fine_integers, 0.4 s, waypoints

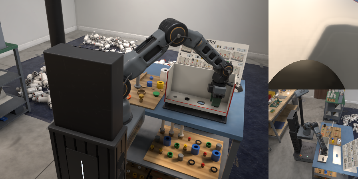R 379 -414 80, -1 0 -100, -97 -23 1, 34. Base. Camera -730 -365 701, 83 29 -48, 35 -94 3
37923,-41419,8010,24632,-19478,-105,3379,0,0,0

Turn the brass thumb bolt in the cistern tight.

37208,-42010,8067,30621,-6874,-75,3379,10,0,-1
